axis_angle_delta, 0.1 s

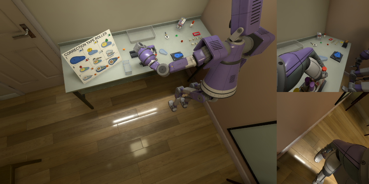R 76 -242 410, 48 19 -86, -87 -1 -49, 96, tips 15 -12 123, 21 106 124, 4 106 125, -13 107 122. L 349 412 925, -43 -50 -75, -76 65 0, 5, tips 15 -32 125, 16 -59 126, 6 -44 69, -10 -41 61. Base. Camera -333 856 1917, 34 -16 -93, -31 -95 5

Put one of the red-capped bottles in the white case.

right position: 0.0 0.0 0.0; thumb: 0.0 0.0 0.0; middle: 0.0 0.0 0.0; ring: 0.0 0.0 0.0
left position: 0.1 0.0 -0.3; rotation: 0.96 -0.03 0.26 0.2; gripper: 0.0; thumb: 0.1 -0.6 -0.1; index: 0.1 0.6 -0.1; middle: 0.0 0.0 0.0; ring: 0.0 0.0 0.0
base: 0.0 0.0 0.0
